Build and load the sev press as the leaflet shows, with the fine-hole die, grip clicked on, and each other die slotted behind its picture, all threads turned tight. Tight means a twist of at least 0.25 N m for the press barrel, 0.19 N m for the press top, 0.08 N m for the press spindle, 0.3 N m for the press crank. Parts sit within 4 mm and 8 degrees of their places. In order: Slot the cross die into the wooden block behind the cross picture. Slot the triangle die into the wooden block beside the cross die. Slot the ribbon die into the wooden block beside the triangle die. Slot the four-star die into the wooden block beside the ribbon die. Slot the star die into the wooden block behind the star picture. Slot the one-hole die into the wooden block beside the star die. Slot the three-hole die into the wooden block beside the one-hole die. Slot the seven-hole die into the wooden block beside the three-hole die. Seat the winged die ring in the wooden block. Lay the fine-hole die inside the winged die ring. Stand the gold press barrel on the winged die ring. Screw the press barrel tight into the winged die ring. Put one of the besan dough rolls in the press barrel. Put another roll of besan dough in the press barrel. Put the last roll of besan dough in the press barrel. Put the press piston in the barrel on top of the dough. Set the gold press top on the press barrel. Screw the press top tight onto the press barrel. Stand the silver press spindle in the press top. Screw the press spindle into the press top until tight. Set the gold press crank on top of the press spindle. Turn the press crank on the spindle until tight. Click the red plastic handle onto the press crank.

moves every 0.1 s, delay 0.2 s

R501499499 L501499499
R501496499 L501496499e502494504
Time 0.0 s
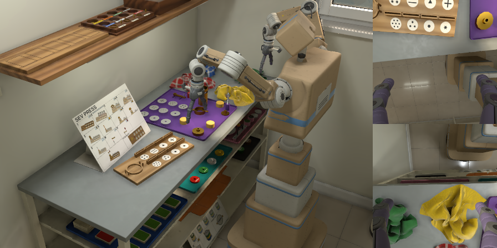C532 R622772839500600500443500418126t500426646i500574647e673681828 L512756673500600500557500582126t500575646i500426647e547675630

R501489499e496486496 L501489499e506482507
R501481500e496475494 L502481500e509471509
R502475499e496471493 L502475499e510466510
R501473499e497472494 L501473499e510467509
R501474499e497474495 L501474499e507470509
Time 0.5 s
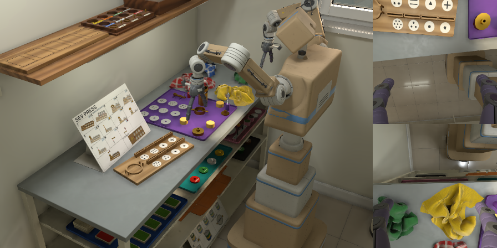C532 R622763839500600500443500418126t500426646i500574647e672673826 L512748673500600500557500582126t500575646i500426647e551664633

R501478500e496477497 L501478500e505473508
R501482500e496479498 L501482500e503476507
R501487500e495482500 L501487499e499481504
L501494499
hold
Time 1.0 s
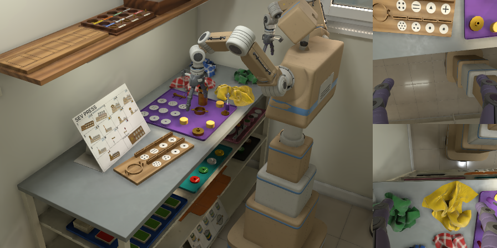C532 R622754840500600500443500418126t500426646i500574647e671660824 L512738673500600500557500582126t500575646i500426647e554650636

hold
hold
hold
B501500497
B502502488
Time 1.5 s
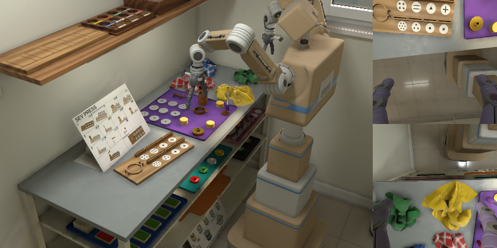C532 R622755840500600500443500418126t500426646i500574647e671660824 L512739673500600500557500582126t500575646i500426647e553650636

B505503475
B508505462
B510506450
B512507439
B513508432
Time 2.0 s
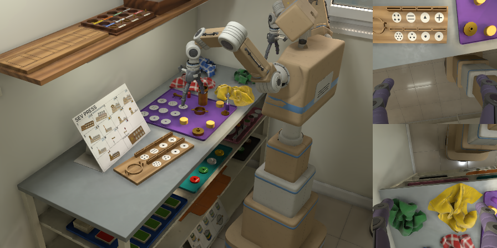C532 R633755841500600500434500425126t500426646i500574647e680660820 L505739688500600500566500575126t500575646i500426647e542650646

B514509427
B515509425
B515509426
B514508432
B513507437
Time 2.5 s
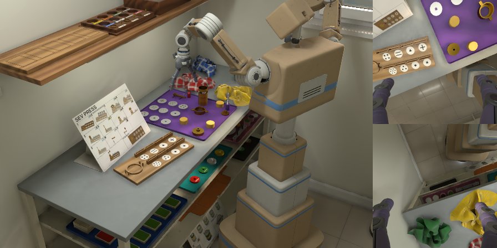C532 R659754839500600500416500445126t500426646i500574647e700660807 L496739725500600500583500555126t500575646i500426647e521650675

B511506447
B508505459
B505504473
B502502487
hold
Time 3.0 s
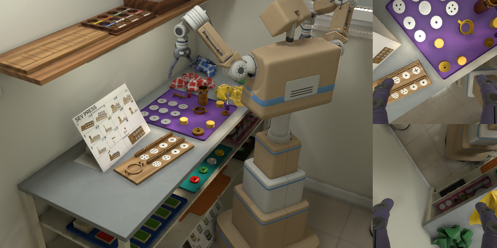C532 R677755834500600500408500461126t500426646i500574647e710660795 L495739751500600500592500539126t500575646i500426647e511650697

hold
hold
hold
hold
L500499499501498500500
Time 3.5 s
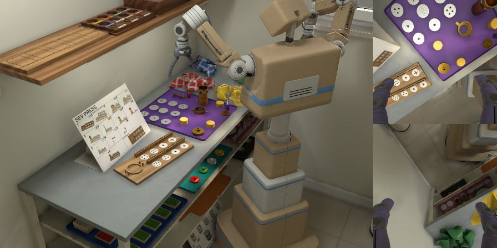C532 R677754834500600500408500461126t500426646i500574647e710660795 L495739751500600500592500539126t500575646i500426647e511650698

L498499500503495500500
L495499502505491499500
L493500505507487499500
L490500507509482499500
L488500508511478497500
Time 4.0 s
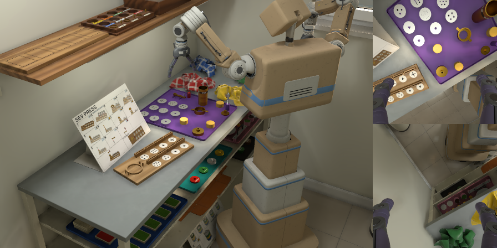C532 R677754834500600500408500461126t500426646i500574647e710660795 L493739753501600506586496550126t500575646i500426647e508652695

L487500510514474495500
L485500511515470494500
L483500513517465491500e478529477
L481500515518462488500e477535476
L480499515519459485500e478539476
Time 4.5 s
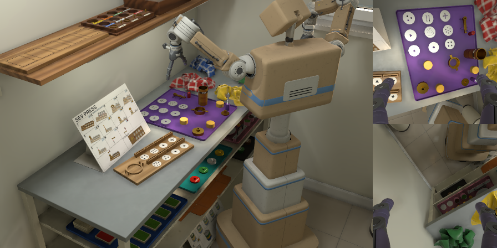C532 R677754834500600500408500461126t500426646i500574647e710660795 L485740760501595532549472583126t500575646i500426647e498662683

L480499516520457481500
L480499516522455476500
L479500516523454472500
L480501517523454468500
L481503517523453463500
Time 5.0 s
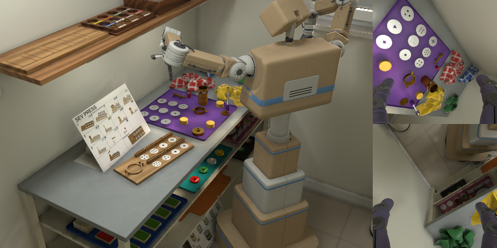C532 R677754834500600500408500461126t500426646i500574647e710660795 L474739770497576565461439570126t500575646i500426647e488687671

L482504516523454459500
L484505517525454454500
L488507517525457453500
L491509517525460450500e510564513
L495511518526461447500e515565521
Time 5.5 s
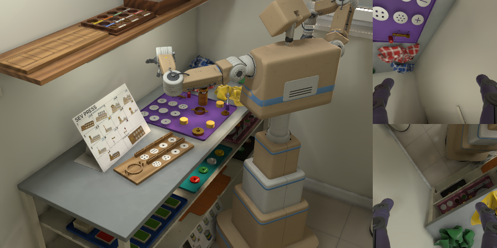C532 R676754834500600500408500461126t500426646i500574647e710660795 L464742781483551584402490486126t500575646i500426647e487720670

L499512519525464447500e519559526
L502513519525466446500e523554530
L504514518524467445500e527550534
L506515515523468446500e530545536
L507516512522469448500e532539535
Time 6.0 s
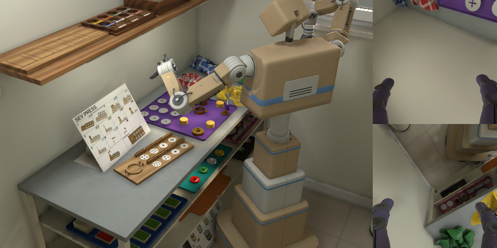C532 R677754834500600500408500461126t500426646i500574647e710660795 L462750792467537587479587455126t500575646i500426647e497751684

L508519509521469449500e534533534
L508520506518471452500e534526532
L510522504516472455500e535522531
L513522503514473458500e534518529
L516522502512475461500e532514526
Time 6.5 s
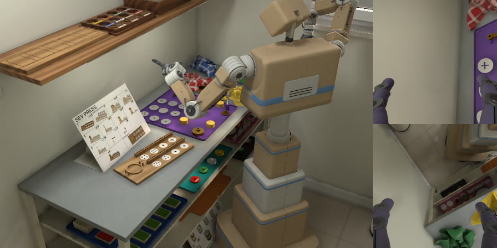C532 R677754834500600500408500461126t500426646i500574647e710660795 L466762796457544579572569501126t500575646i500426647e515767701

L517521501511478464500e530510523
L517519501508481470500e526507519
L517517501506483474500e522504516
L516513500505486478500e518502513
L513510499503489483500e513501510
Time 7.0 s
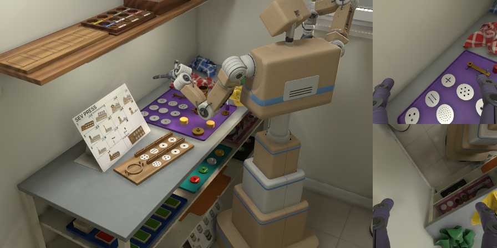C532 R677754834500600500408500461126t500426646i500574647e710660795 L475774798459557571591516539126t500575646i500426647e531772712

L510507500502492488500e509500508
L506503500501496493500e504500504
Le500499502
hold
hold
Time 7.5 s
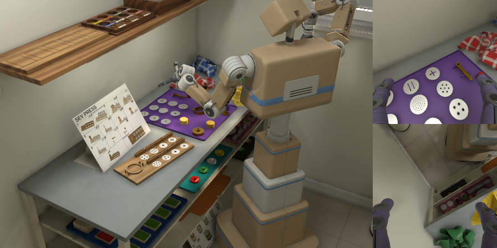C532 R677754834500600500408500461126t500426646i500574647e710660795 L479777798462561569588500548126t500575646i500426647e536773716

hold
hold
L500497497
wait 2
L493506508499500500500t500497500i500504500
L485516519498500499500t500488500i500512500
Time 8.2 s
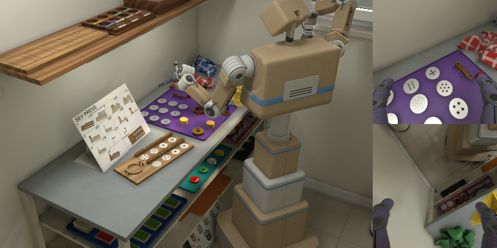C532 R677755834500600500408500461126t500426646i500574647e710660795 L479777798462562569588500548126t500574646i500426647e537773717

L477528529497500499500t500488500i500512500
L473534535496500498500t500490500i500511500
L471538536494499497500t500493500i500511500
L473537533494499496500t500495500i500511500
L482534520496500498500t500495500i500511500
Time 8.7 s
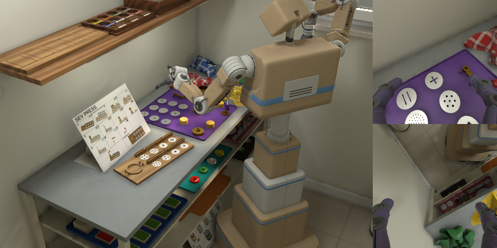C532 R677754834500600500408500461126t500426646i500574647e710660795 L467792814465568564588500548100t500559646i500443647e521765719

L493527507498500499500t500494500i500511500
L499516500t500493500i500510500
Lt500492500i500504500
Lt500492500i500504500
Lt500492500
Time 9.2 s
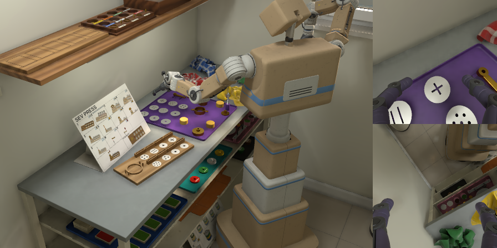C532 R677754834500600500408500461126t500426646i500574647e711660795 L462804820466572561588500548075t500549646i500458647e518759726

Lt500502500i500505500
Lt500494499i500517497
L501498499t500497499i500504499
Lt500487498i500511498
Lt500500501i500491501
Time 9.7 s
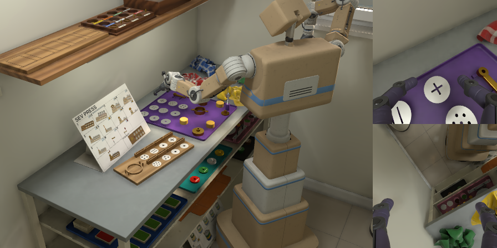C532 R677754834500600500408500461126t500426646i500574647e711660795 L463804820466572561588500548055t500541646i500469645e518759726

Lt500502501
hold
L501498499
hold
hold
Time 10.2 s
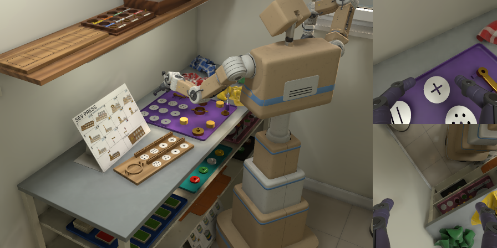C532 R677754834500600500408500461126t500426646i500574647e711660795 L463804820466572561588500548063t500540646i500461646e518758726

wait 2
L501504499
L501511498
L501517498
L501520498
L502518499
L502515499500500500500
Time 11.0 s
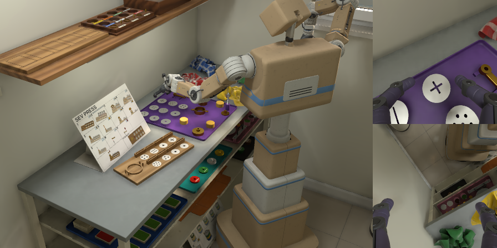C532 R677754834500600500408500461126t500426646i500574647e711660795 L463810820466572561588500548063t500540646i500460646e518758727

L501513498
L500510497
L501504498
hold
hold
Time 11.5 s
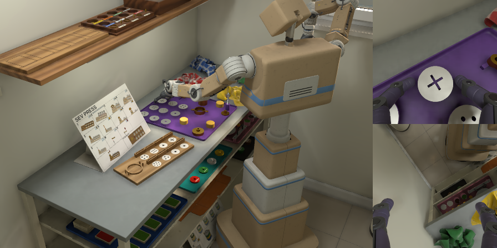C532 R677754834500600500408500461126t500426646i500574647e711660795 L463819820467572561588500548063t500540646i500460646e518757729

hold
Lt500495500i500505500
L501497498
Lt500495499i500505500
Lt500495499i500505500
Lt500499500i500501500
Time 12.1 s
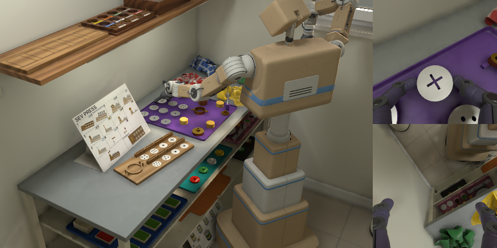C532 R677754834500600500408500461126t500426646i500574647e711660795 L463818820467572561588500548054t500535646i500464646e519757729

Lt500496499i500506499
Lt500493499i500511498
Lt500491498i500514497
hold
Lt500490499i500514498
hold
L501497498
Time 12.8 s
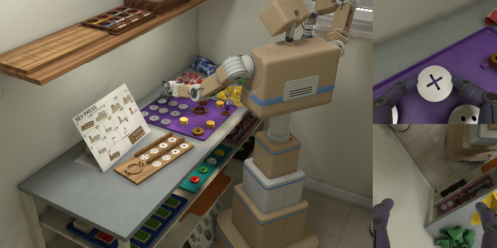C532 R677754834500600500408500461126t500426646i500574647e711660795 L463818820467572561588500548051t500534646i500466646e519757729

Lt500491498
hold
hold
L501485498500501501500
L501473496498505503500e495503490
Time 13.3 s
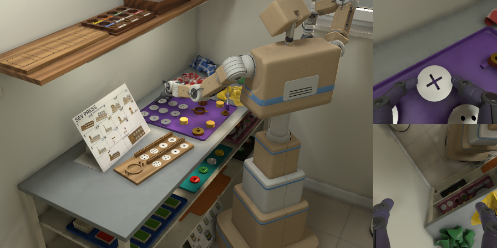C532 R677754834500600500408500461126t500426646i500574647e711660795 L463818820467572561588500548051t500534646i500466647e519757729

L503471486494516512500e488506478
L505473474490528521500
L508476459487533526500
L509479447486534527500
L509483440485533526500
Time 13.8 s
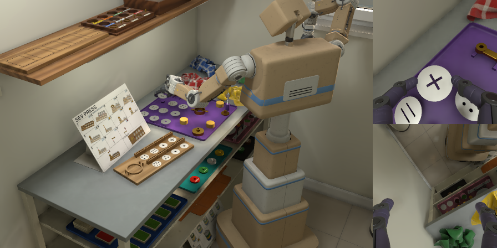C532 R677754834500600500408500461126t500426646i500574647e711660795 L466804807468571563593534509051t500534646i500466647e513762713

L507486438485531524500
L505489438485530523500e479483444
L504492438485529522500e480476443
L505494437484528522500
L506494437484527521500
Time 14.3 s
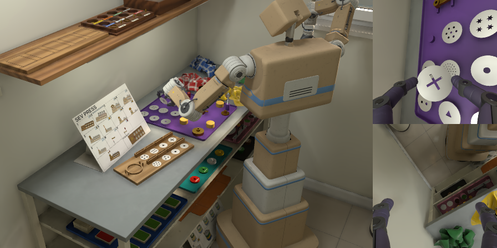C532 R677754834500600500408500461126t500426646i500574647e710660795 L469798774469574560558565451051t500534646i500466647e503757681

L507495439483527520500
L509496439483527520500
L511496439482527520500
L511497440481527520500
L512499440479529520500
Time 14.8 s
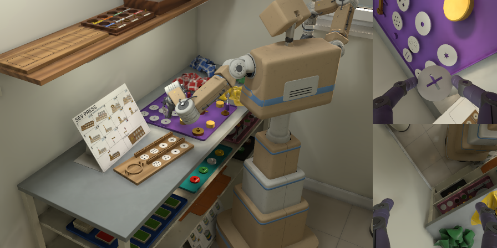C532 R677754834500600500408500461126t500426646i500574647e710660795 L473796742468579552501556417051t500534646i500466647e503741652

L513500442477530520500e531500470
L512503451476530519500e528511483
L509506464477528517500e515506493
L503507479480523513500
L499508492485516509500
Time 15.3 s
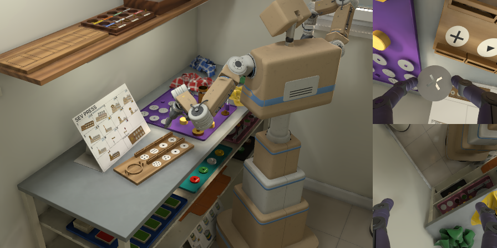C532 R677754834500600500408500461126t500426646i500574647e710660795 L478798717464585538443512419051t500534646i500466647e517740638

L496510501492508505500
L495510503
L497505502
L500501500500500500500
hold
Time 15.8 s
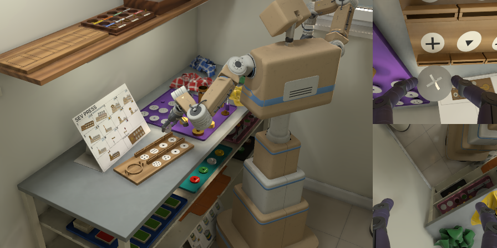C532 R677754834500600500408500461126t500426646i500574647e710660795 L476803717462587533434500425051t500534646i500466647e515741641

hold
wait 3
L500499500
hold
hold
hold
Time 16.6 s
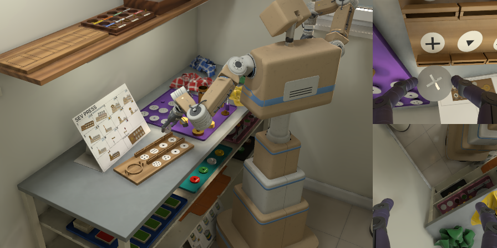C532 R677754834500600500408500461126t500426646i500574647e710660795 L475803717462587533434500425051t500534646i500466647e514741641

L504499498
L505500497
L503501498500501500500
L499502501
L497503502
L498502502
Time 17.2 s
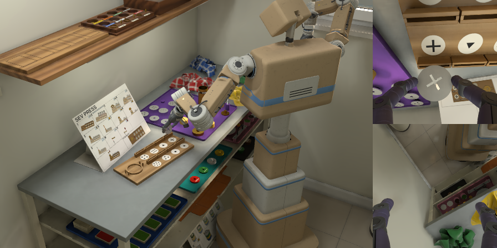C532 R677754834500600500408500461126t500426646i500574647e710660795 L476805717463587533433500425051t500534646i500466647e515742641

L500500501
hold
hold
L499500500
L497501501
L497501502
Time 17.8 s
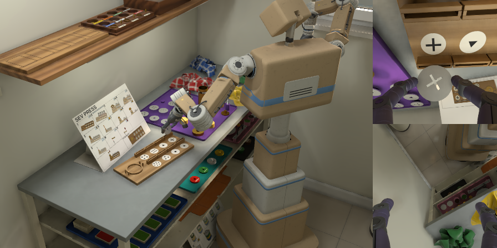C532 R677754834500600500408500461126t500426646i500574647e710660795 L475806718463587533433500425051t500534646i500466647e515743642

L498501502
L500501500501500501500
L501501498502500502500
L503500498503500503500
L503500498504500504500
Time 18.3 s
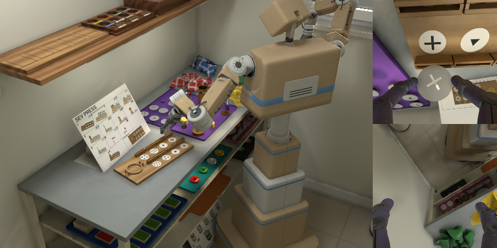C532 R677754834500600500408500461126t500426646i500574647e710660795 L474807719462586534433500425051t500534646i500466647e517745642

L503502498504500504500
L503504498503500504500
L503504498502500503500
L502504497502500502500
L501503498
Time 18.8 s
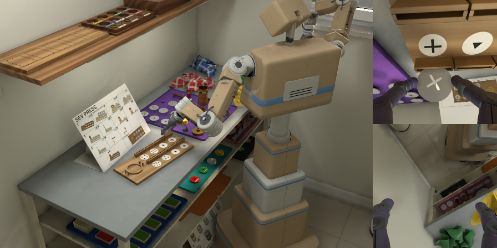C532 R677754834500600500408500461126t500426646i500574647e710660795 L475809718456581539433500425051t500534646i500466647e528750639

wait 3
Lt500496500i500507499
Lt500499500i500501500
Lt500502500i500498500
Lt500504500i500496500
Lt500504500i500496500
hold
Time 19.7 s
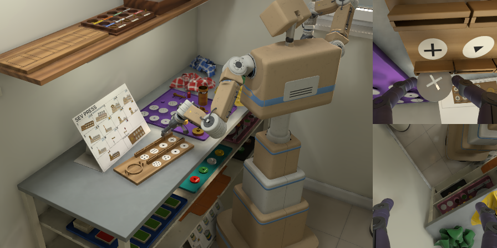C532 R677754834500600500408500461126t500426646i500574647e710660795 L475810718456581540433500425055t500536646i500464647e530751638

Li500499500
Lt500501500
hold
hold
hold
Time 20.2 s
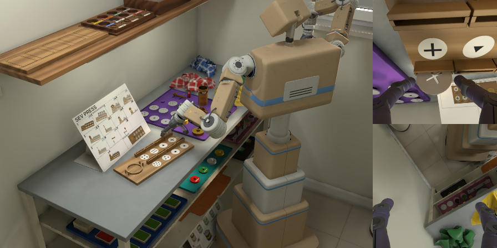C532 R677754834500600500408500461126t500426646i500574647e710660795 L475810718456581540433500425061t500539646i500461647e530751638

L501485500t500501500i500499500
L500472500501498499500
L499472503508489493500
L496478508515478487500
L492485516520471482500
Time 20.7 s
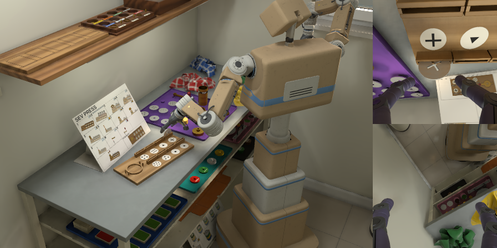C532 R677754834500600500408500461126t500426646i500574647e710660795 L474800719457580541443511419063t500540646i500461647e524746637

L489492525521469479500
L486496532521468477500
L486498536521468476500
L485499538520468475500
L485499540519468475500
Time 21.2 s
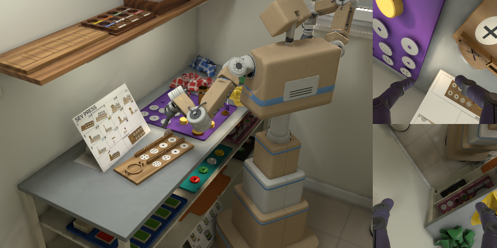C532 R677754834500600500408500461126t500426646i500574647e710660795 L468798733463580547501551414063t500540646i500460647e512747648

L485499541518467474500
L486499539516468473500
L486500537515468473500
L486501534515468473500
L488504529514469472500
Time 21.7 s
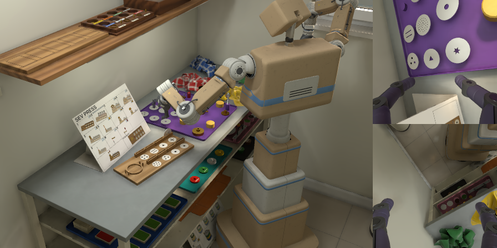C532 R677754834500600500408500461126t500426646i500574647e710660795 L460799755472581552571554455063t500540646i500460647e501751670

L489507524512469471500
L491511518510469471500
L494513512509472474500
L497515506506479482500
L500515502503488490500
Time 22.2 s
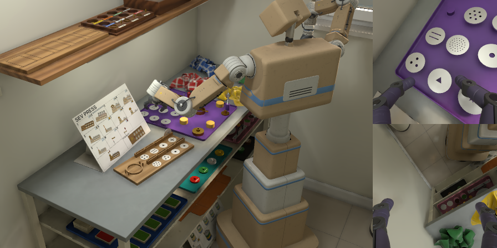C532 R677754834500600500408500461126t500426646i500574647e710660795 L454805768485581557598506517063t500540646i500460647e500754688

L501509499501495496500
L501502499
hold
hold
L501504499
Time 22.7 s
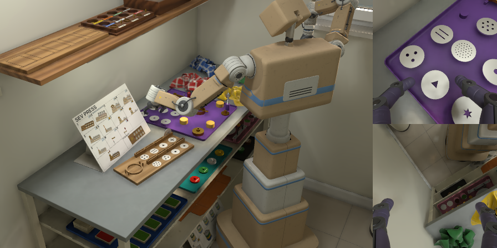C532 R677754834500600500408500461126t500426646i500574647e710660795 L454809768486581557597500524063t500540646i500460647e501756690

L501511498
L501514499
L501515499
L501514499500501501500
L501511499
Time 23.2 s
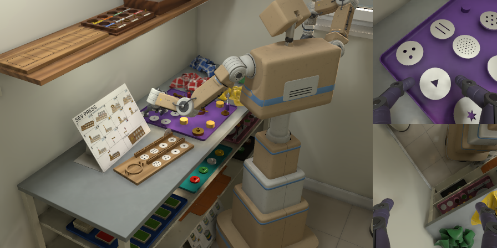C532 R677754834500600500408500461126t500426646i500574647e710660795 L454815768486581557597500524063t500540646i500460647e503757690

L501505499
hold
hold
hold
hold
hold
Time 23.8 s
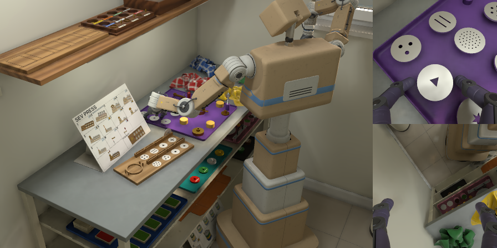C532 R677754834500600500408500461126t500426646i500574647e710660795 L454819768486581557597501523063t500540646i500460647e503758690

hold
L501497500
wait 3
Lt500495500i500505500
hold
Lt500495500i500505500
Lt500495500i500505500
Lt500499500i500501500
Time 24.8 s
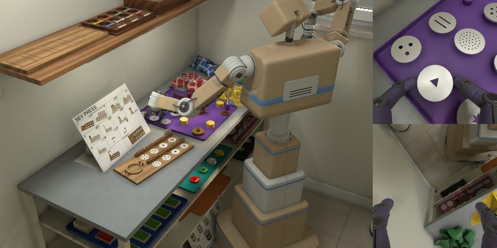C532 R677754834500600500408500461126t500426646i500574647e710660795 L454818768486581557597501523053t500535646i500465647e503758690

Lt500497499i500505499
Lt500493498i500511498
Lt500491498i500515497
hold
Lt500491498
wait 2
L502486499
L502473498500503503500
L506469491497514513500
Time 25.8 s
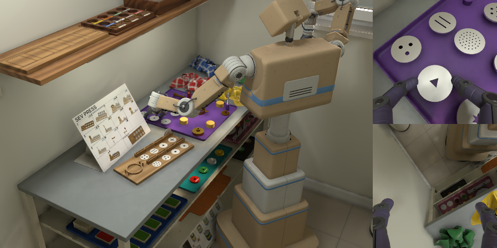C532 R677754834500600500408500461126t500426646i500574647e710660795 L454816768486581557597501523051t500534646i500466646e503758690

L512471482494526522500
L517472470492532527500
L520473461491533527500
L519475453490534528500e507486450
L516477448489535528500e512486450
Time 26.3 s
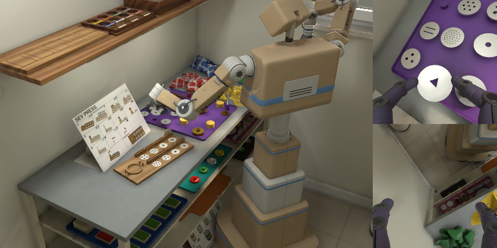C532 R677754834500600500408500461126t500426646i500574647e710660795 L459803759480580556593533486051t500534646i500466646e502754672

L511482446489534528500
L507486444488534528500
L505491444488533527500
L505496443487533527500
L506502444486533528500
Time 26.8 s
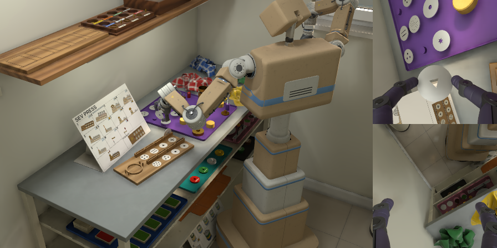C532 R677754834500600500408500461126t500426646i500574647e710660795 L465793728472579555532561428051t500534646i500466646e514748647

L507507447485533528500
L508511458486531526500
L507514468487529524500
L503513483489522519500
L498512495492515513500
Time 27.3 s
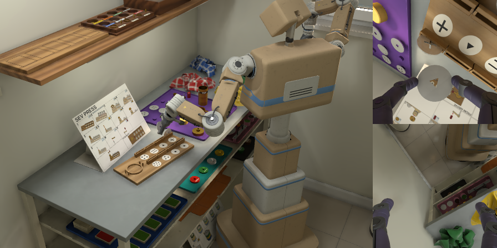C532 R677754834500600500408500461126t500426646i500574647e710660795 L468797705466577554464542417051t500534646i500466646e534746633

L495510502496508507500
L495509504
L497505503
hold
hold
